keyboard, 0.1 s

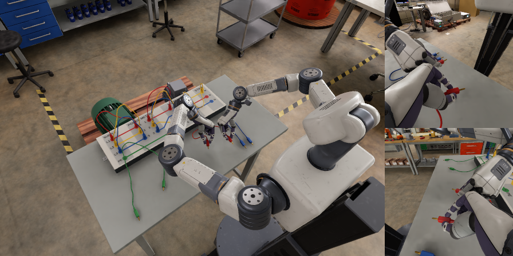R 206 980 660, 22 78 -58, -93 -1 -37, 2, tips 15 35 123, 16 59 125, 7 45 62, -10 42 56, -22 42 51. L 97 981 634, 8 81 -58, -99 0 -13, 2, tips 17 -35 124, 16 -59 125, 7 -45 63, -10 -43 56, -22 -42 51. Base. Camera 1043, 2 81 59, 100 -2 0

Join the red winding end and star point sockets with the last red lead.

R> a1 r9 w6 i3 j2 x2 L> d1 r9 w2 i3 q1 j1 x2
